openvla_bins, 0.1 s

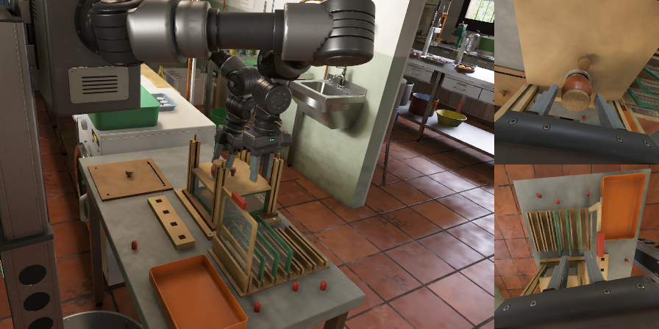R 32 27 1003, -11 89 44, -77 20 -61, 30. L -86 2 1288, -33 89 32, 50 45 -74, 69. Base. Camera 762, 12 -89 -45

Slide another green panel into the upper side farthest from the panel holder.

137 143 136 120 133 125 69 127 112 126 131 121 122 159 128 128 128
